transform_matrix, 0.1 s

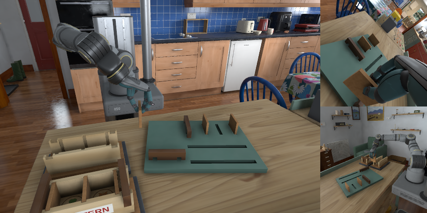R 481 16 170, 0 1 -100, 10 99 1, 3, tips 13 31 104, 17 46 105, 3 46 105. Base. Camera 1011 -69 444, -86 24 -45, 27 96 0
matrix: -0.995 0.102 0.002 0.481 0.102 0.995 0.005 0.016 -0.001 0.005 -1.000 0.170; gripper: 0.003; thumb: 0.013 0.031 0.104; index: 0.017 0.046 0.105; middle: 0.003 0.046 0.105
base: 0.000 0.000 0.000

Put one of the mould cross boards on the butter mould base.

matrix: -0.999 0.050 0.002 0.489 0.050 0.999 -0.003 -0.067 -0.002 -0.003 -1.000 0.174; gripper: 0.000; thumb: 0.014 0.043 0.099; index: 0.017 0.038 0.102; middle: 0.004 0.042 0.103
